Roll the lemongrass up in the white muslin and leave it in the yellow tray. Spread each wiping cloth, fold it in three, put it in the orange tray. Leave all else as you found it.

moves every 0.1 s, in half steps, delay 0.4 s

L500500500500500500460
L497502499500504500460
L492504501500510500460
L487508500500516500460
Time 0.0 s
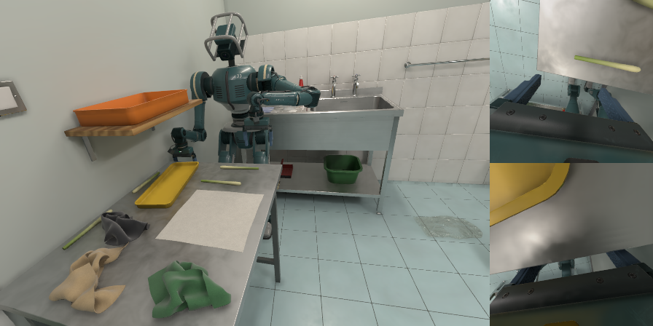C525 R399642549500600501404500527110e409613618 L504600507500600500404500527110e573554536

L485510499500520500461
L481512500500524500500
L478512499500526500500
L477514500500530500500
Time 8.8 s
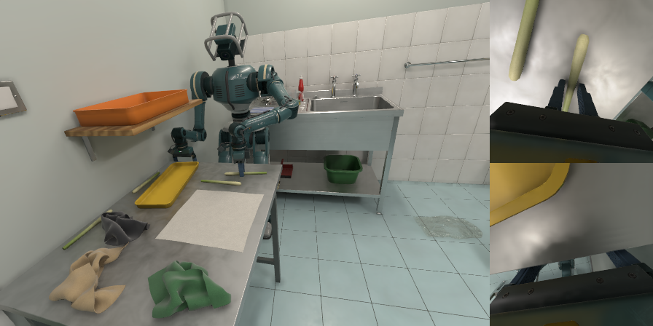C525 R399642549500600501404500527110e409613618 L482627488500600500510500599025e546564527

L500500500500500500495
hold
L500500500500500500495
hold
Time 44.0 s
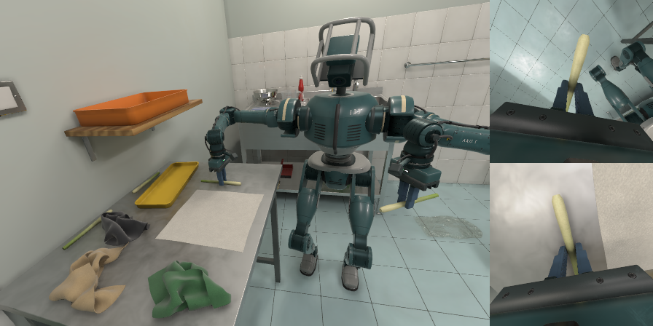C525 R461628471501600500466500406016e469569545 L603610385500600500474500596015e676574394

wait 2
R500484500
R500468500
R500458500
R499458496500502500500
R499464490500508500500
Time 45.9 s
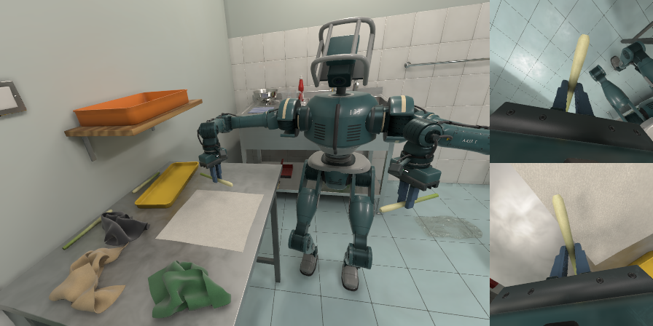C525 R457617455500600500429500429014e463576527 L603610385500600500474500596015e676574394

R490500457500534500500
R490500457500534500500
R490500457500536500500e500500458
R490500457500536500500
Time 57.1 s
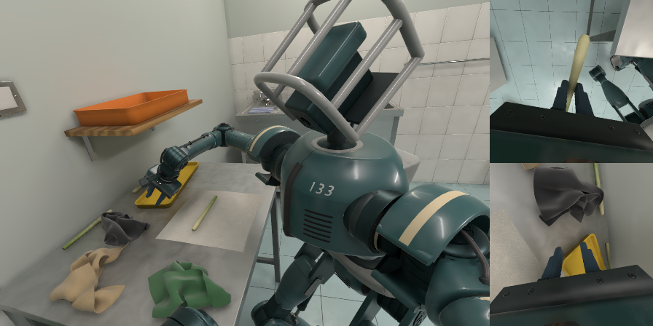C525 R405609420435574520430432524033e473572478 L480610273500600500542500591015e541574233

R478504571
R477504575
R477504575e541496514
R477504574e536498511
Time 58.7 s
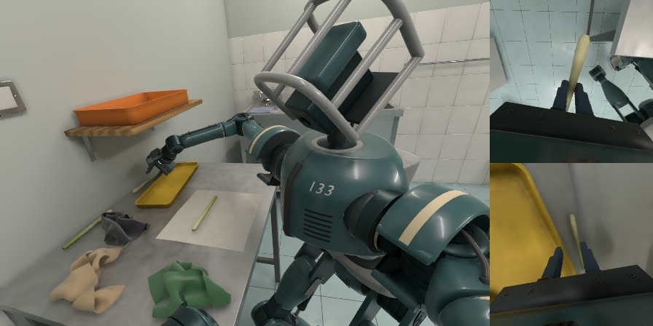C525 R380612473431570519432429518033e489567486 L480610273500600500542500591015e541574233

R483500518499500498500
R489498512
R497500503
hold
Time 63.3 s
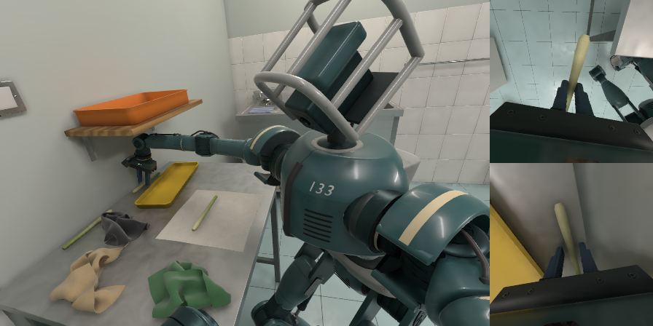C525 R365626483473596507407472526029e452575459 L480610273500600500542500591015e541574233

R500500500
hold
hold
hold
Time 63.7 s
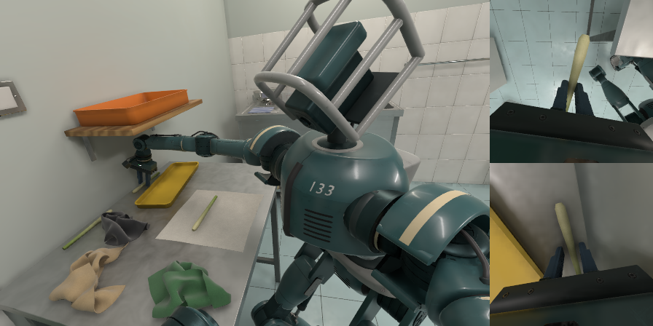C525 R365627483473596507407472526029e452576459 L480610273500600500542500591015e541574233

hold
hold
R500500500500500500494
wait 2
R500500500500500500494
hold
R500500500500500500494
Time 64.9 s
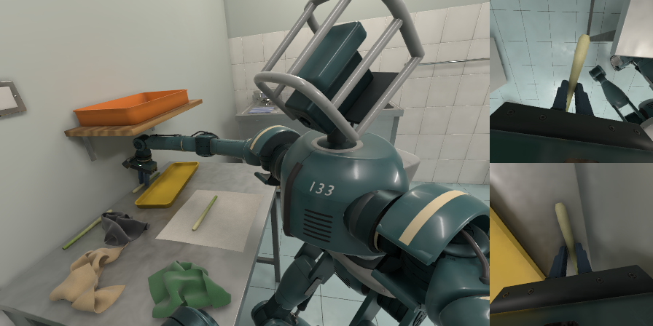C525 R365627483473596507407472526015e452576460 L480610273500600500542500591015e541574233

hold
hold
R500502500
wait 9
R500492500501500504500
R502482499503500508500
R504476501503500509500
R506476498502500512500
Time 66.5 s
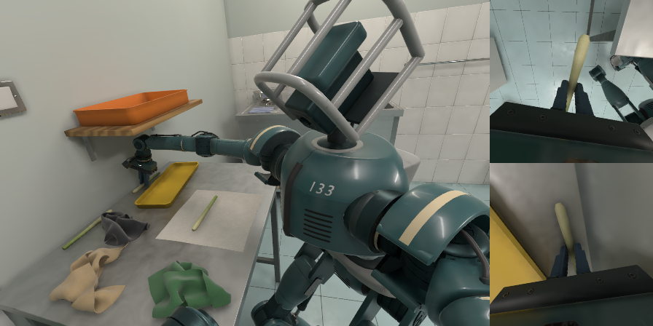C525 R365627483473596508407472526014e452576460 L480610273500600500542500591015e541574233

R506480498503500514500
R506484498503500514500
R506484498505500515500
R508486497506500517500
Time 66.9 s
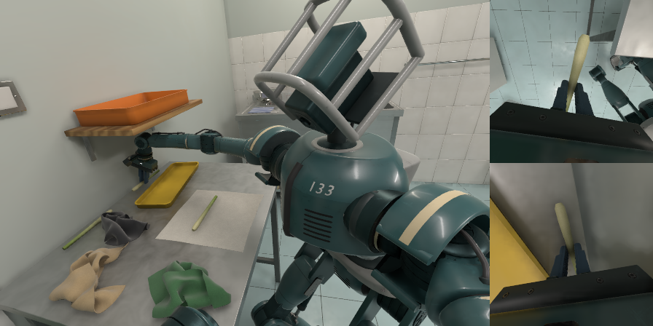C525 R365623483467594510410466525014e458575466 L480610273500600500542500591015e541574233

R511486496504500518500
R513486495505500520500
R517484494507500521500
R520486491508500523500
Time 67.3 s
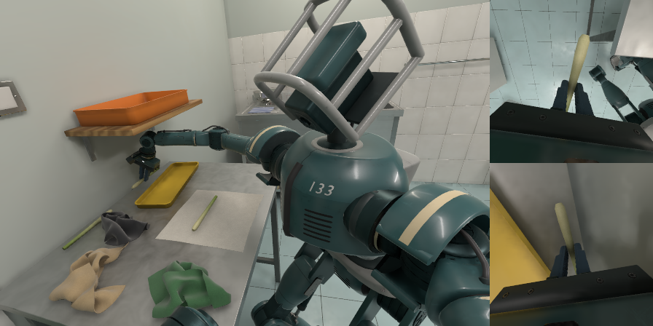C525 R367620482456589513414454524014e466574474 L480610273500600500542500591015e541574233

R520486491506500523500
R522486490506500523500
R525488487505500521500
R527488480505500520500
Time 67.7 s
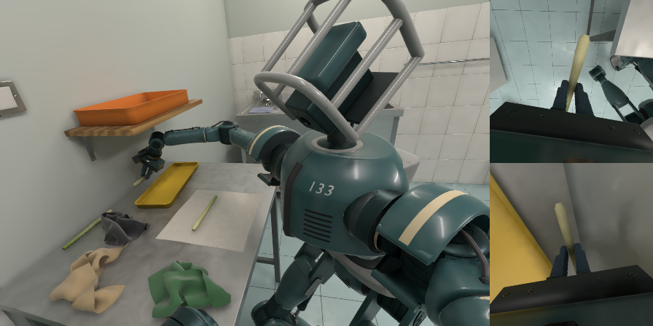C525 R370617481443580517423440521014e477571480 L480610273500600500542500591015e541574233

R535494471504500511500
R543498460502500506500
R546500455
R548500454
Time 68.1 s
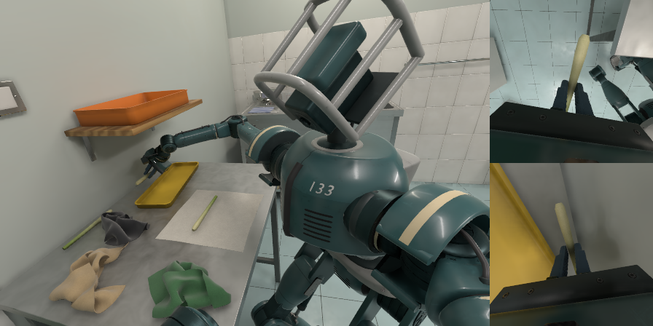C525 R376614478430569519434428519014e487567485 L480610273500600500542500591015e541574233

R548502454
R549502452
R547502452e520496504
R545500457e516504503
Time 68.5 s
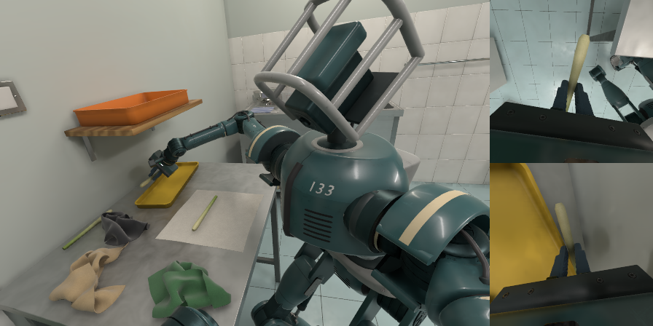C525 R385613469428567520436426519014e494563487 L480610273500600500542500591015e541574233

R527500474e509500501
R509500490e502496499
Re500500500
hold
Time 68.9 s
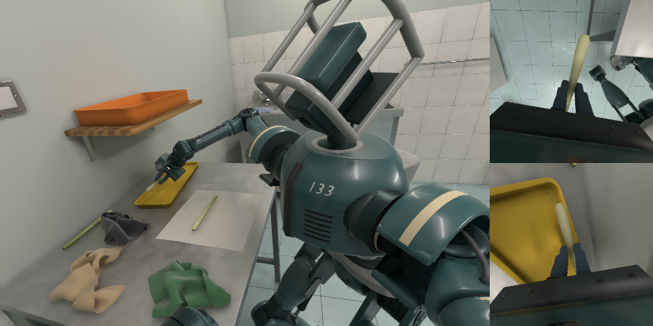C525 R396614459428567520436426518014e498563488 L480610273500600500542500591015e541574233

hold
R519500481
R540500461
R549500452502500499500
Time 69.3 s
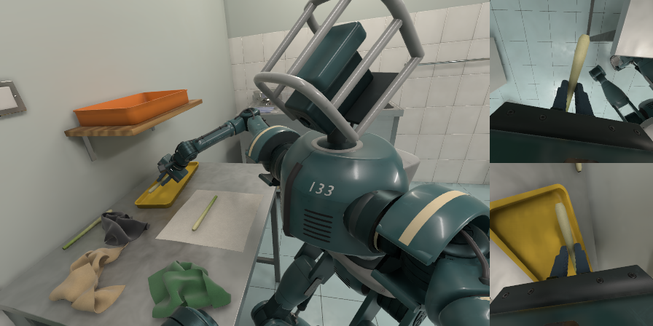C525 R397614458428567520436426519014e499562488 L480610273500600500542500591015e541574233

R547502452501500497500
R546502455498500494500
R545504457496500489500
R541506459496500482500
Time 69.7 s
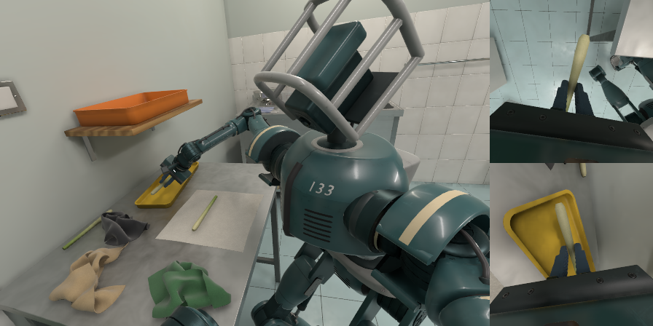C525 R404613452428567520436426518014e500561488 L480610273500600500542500591015e541574233

R536508458494498477500
R535508461492498475500
R536506462492500475500e478516497
R538506462493500475500
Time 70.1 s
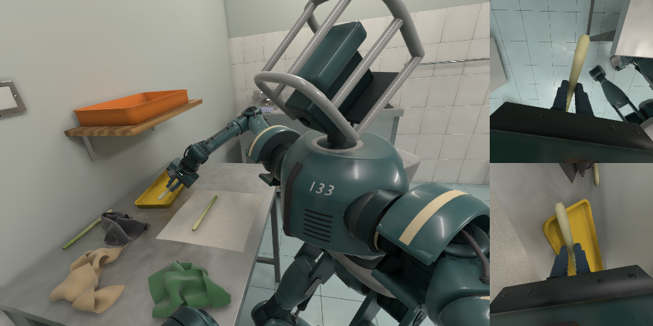C525 R413614442434572519430431520014e499561488 L480610273500600500542500591015e541574233

R537506460493500473500
R537506460491500474500
R535506461492500475500
R536506462492500477500
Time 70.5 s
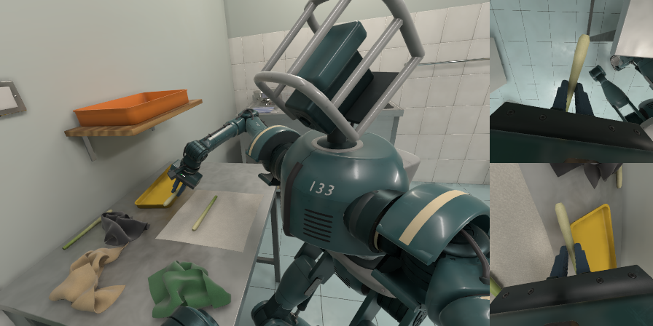C525 R421615434448584515419446523014e495564487 L480610273500600500542500591015e541574233

R535504465494500477500
R533504466494500477500
R529504469493500479500
R528504471494500481500
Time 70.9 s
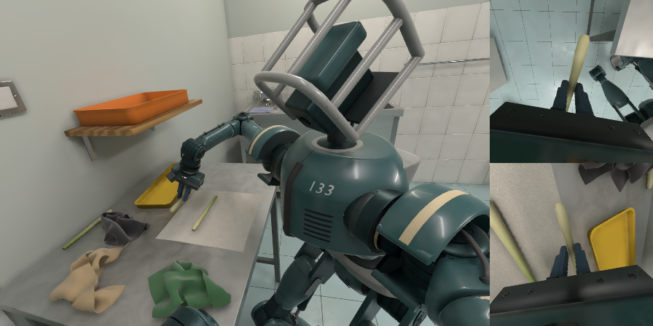C525 R429617426464593510411463525014e488566485 L480610273500600500542500591015e541574233

R525502475494500483500
R520506478495500485500
R514510485495500487500
R511514490496500489500
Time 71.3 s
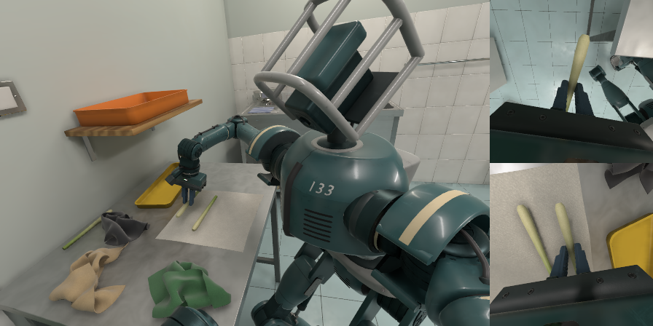C525 R436617419479598506406479527014e482568483 L480610273500600500542500591015e541574233

R509514495496500489500
R504514499497500491500
R502512499497500492500
R502508499
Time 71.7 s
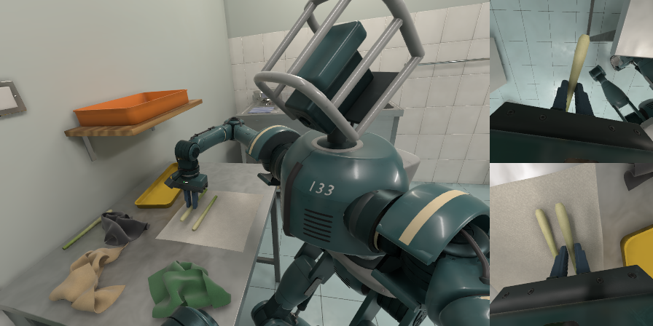C525 R440619416489599503404489527014e479569482 L480610273500600500542500591015e541574233

hold
hold
hold
R500510500501500497500
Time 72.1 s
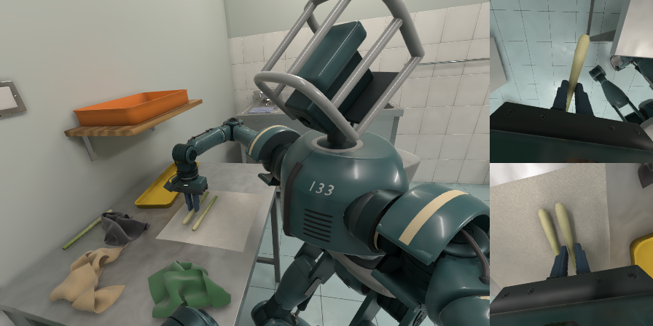C525 R440622416495600501404495527014e479569482 L480610273500600500542500591015e541574233

R500518500501500496500
R500522500499498496500
R502520499499498496500
R502512499
hold
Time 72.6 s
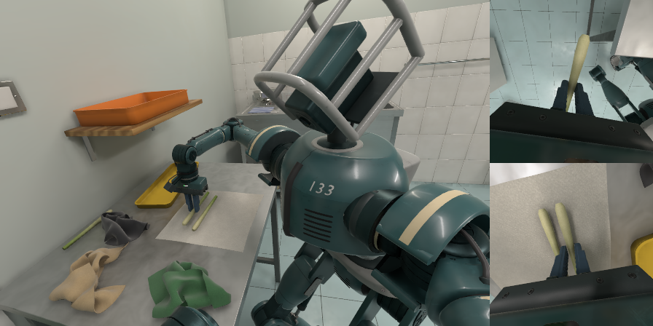C525 R441623416496600502404496527014e478570481 L480610273500600500542500591015e541574233

hold
R500500500500500500510
R500500500500500500507
hold
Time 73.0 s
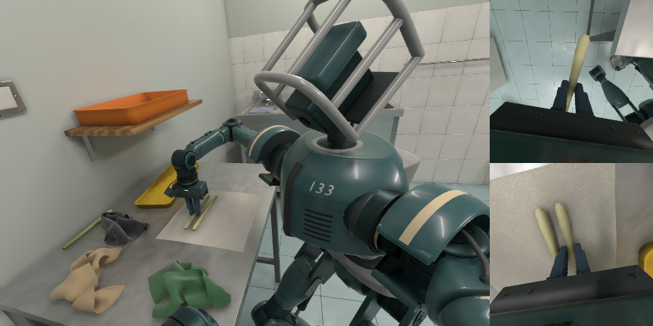C525 R441627416499600501404498526014e478570481 L480610273500600500542500591015e541574233

hold
hold
hold
R500484500499500503500
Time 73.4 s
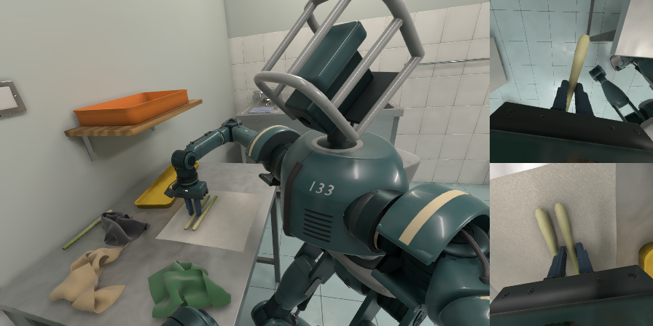C525 R441627416499600501404498526021e478570481 L480610273500600500542500591015e541574233

R498466501499502504500
R500458500499502504500
R500462500499500504500
R500476500
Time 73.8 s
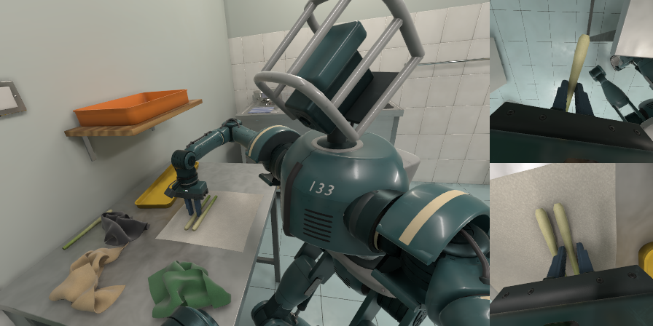C525 R441626416498600501404498526021e478570481 L480610273500600500542500591015e541574233

hold
hold
hold
R492498501502500506512
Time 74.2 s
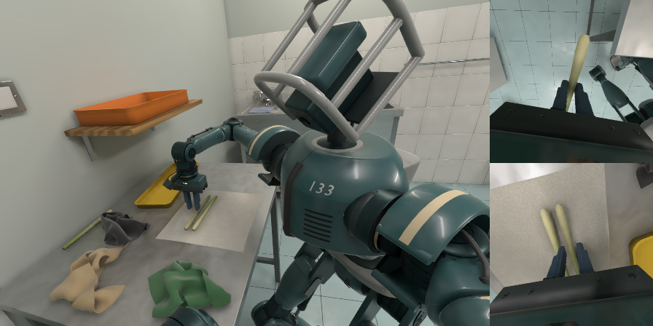C525 R441618416495600501404495527021e479569482 L480610273500600500542500591015e541574233

R484496501503500509500
R480494503505500513500
R478492503505502515500
R475490502506500519500
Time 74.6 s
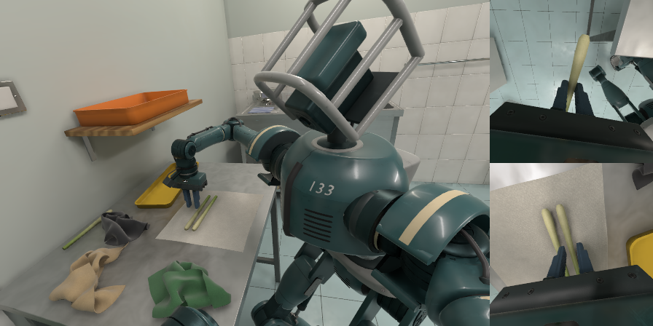C525 R440618416494600501404493527023e479569481 L480610273500600500542500591015e541574233

R473490503507500521500
R470490504507500521500
R467488503508500523500
R463486504507500527500
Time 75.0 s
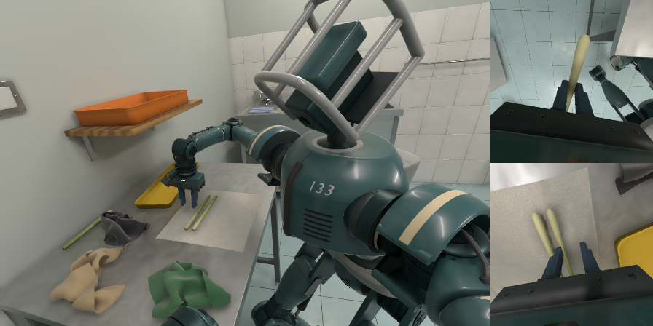C525 R435616416482598505405482527033e478570481 L480610273500600500542500591015e541574233

R461484505508500529500
R461484505509500526500
R461484505510502528500
R460482505510502528500
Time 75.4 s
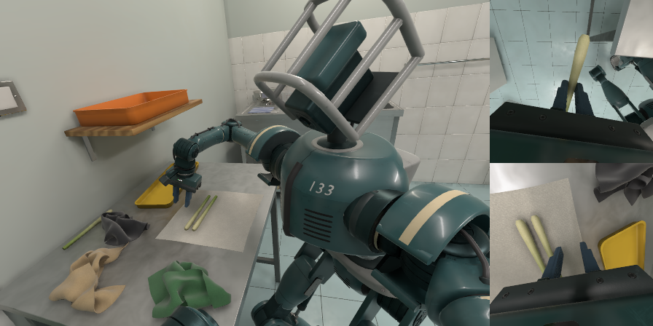C525 R428613417465593510410464525033e477570480 L480610273500600500542500591015e541574233

R459482503509500526500
R449488507508500523500
R440492510504500518500
R432496511502500512500
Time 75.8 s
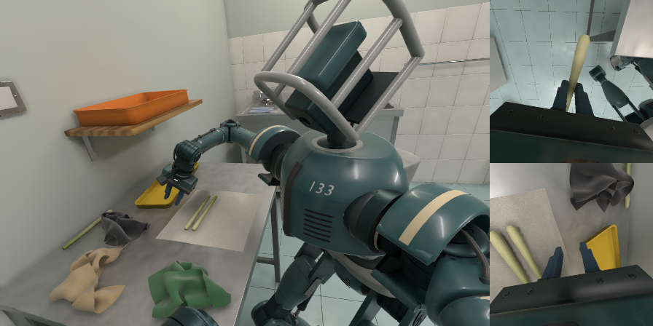C525 R420610418447583516420445523033e475571479 L480610273500600500542500591015e541574233

R425496511503500508500
R424498511503500508500
R422498512503500508500
R424498513503500508500
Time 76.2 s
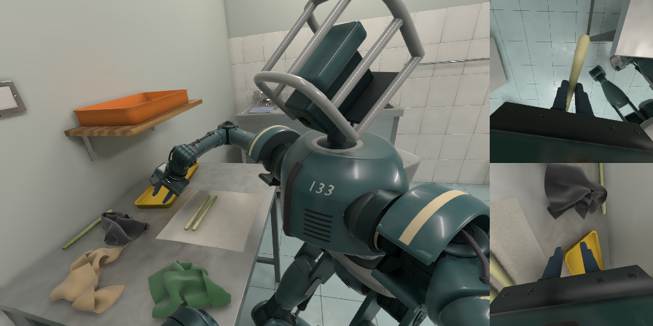C525 R407608419436575518428434521033e472572478 L480610273500600500542500591015e541574233

R424498513503500508500e475504483
R424498511501500508500
R424496511500500506500
R422500514
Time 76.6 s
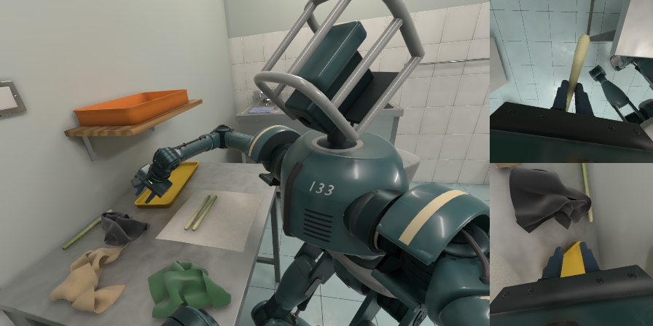C525 R390608421433571520431430520033e467575474 L480610273500600500542500591015e541574233

R424502513
R426508513498498494500
R431514513495498487500
R441518512495500485500
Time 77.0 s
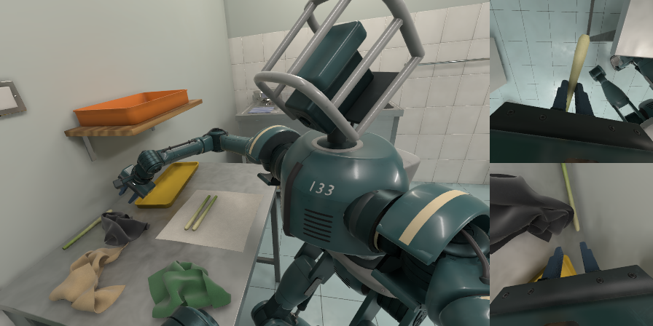C525 R374608424430569521434427519033e461577469 L480610273500600500542500591015e541574233

R451520510495500485500
R465518508494500483500
R476518504492500484500
R486518503495500485500
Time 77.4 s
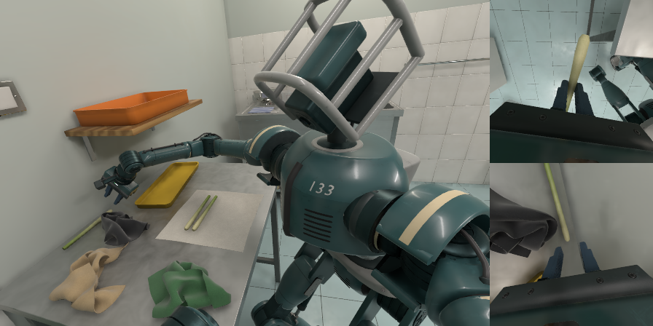C525 R359611426436575519428433520033e454579461 L480610273500600500542500591015e541574233

R490516501495500487500
R492514501496500489500
R494512500497500491500
hold
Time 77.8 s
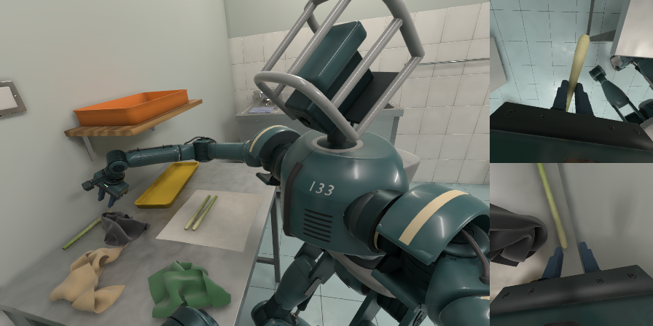C525 R353615428446583516420444522033e449579454 L480610273500600500542500591015e541574233

R500502500499500498500
R501500502
hold
hold
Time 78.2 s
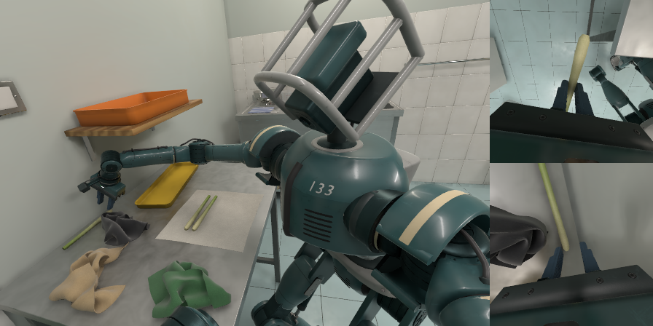C525 R352617428452586514417450524033e447580451 L480610273500600500542500591015e541574233

hold
R500502500499500498500
R500504500498500494500
R497508499497500491500
R496510499496500489500
R496512499495500487500
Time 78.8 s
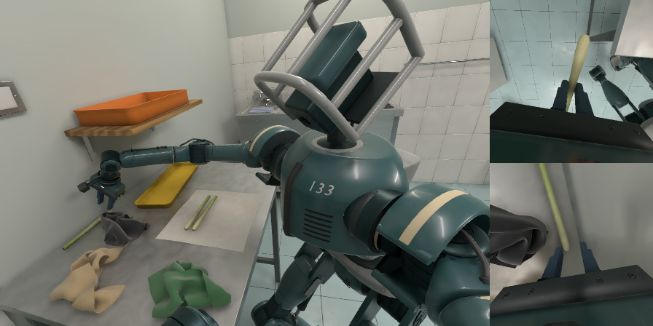C525 R352618428452587514416450524033e447580451 L480610273500600500542500591015e541574233

R497512499495498485500
R497512499495498485500
R497510499496500489500
R500512500497500491500
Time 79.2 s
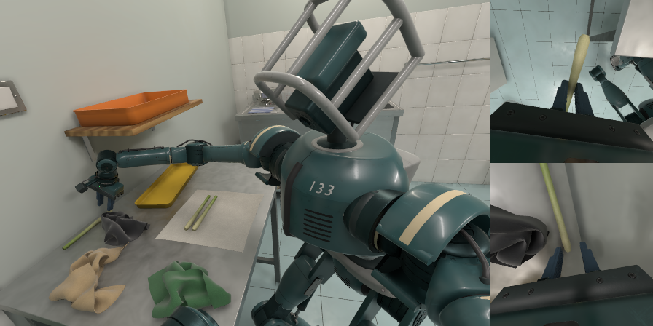C525 R351620428460591512413458525033e444579446 L480610273500600500542500591015e541574233

R498512501499500490500
R498512501499500492500
R499512498498500494500
hold
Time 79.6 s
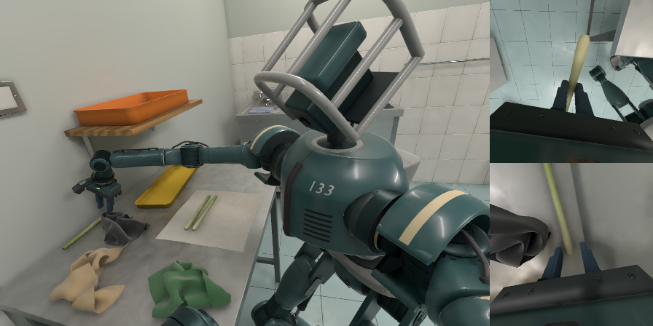C525 R351622428469595508409468526033e441578440 L480610273500600500542500591015e541574233

R500504500
hold
hold
hold
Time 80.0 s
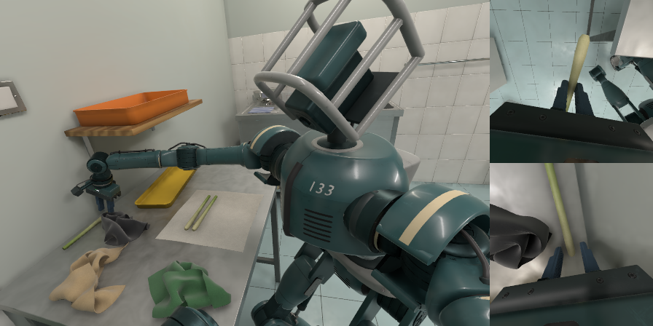C525 R351624428473596507408472526033e440578436 L480610273500600500542500591015e541574233

hold
R500504500
R498506501
R498506501
R500506500
R500506500
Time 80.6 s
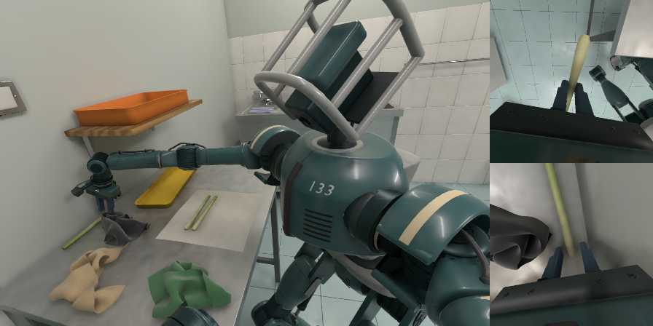C525 R351625428473596507408472526033e440578436 L480610273500600500542500591015e541574233

R500506500
R500506500
R500506500
R500506500
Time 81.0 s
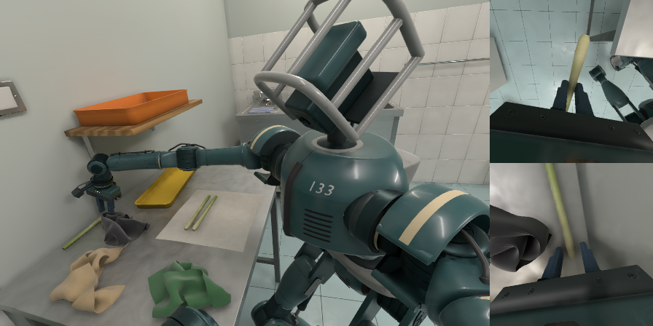C525 R351626428473596508408472526033e440578436 L480610273500600500542500591015e541574233

R500506500
R500500500
hold
hold
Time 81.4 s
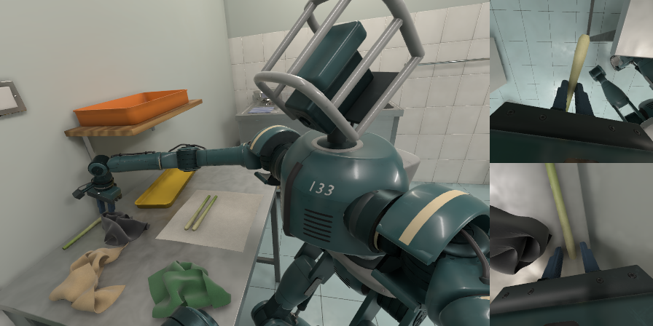C525 R351627428473596507408472526033e440579436 L480610273500600500542500591015e541574233

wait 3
R500500500500500500493
hold
hold
R500500500500500500493
hold
